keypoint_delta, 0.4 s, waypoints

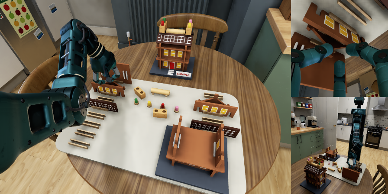R -194 474 554, -13 96 26, -98 -17 13, 24, tips 0 -21 153, 17 10 153, -17 10 152. Base. Camera 588, -4 74 68, 100 5 0

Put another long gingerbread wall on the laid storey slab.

R477506541534504453525518419t500500500i500500500m500500501 B500500500
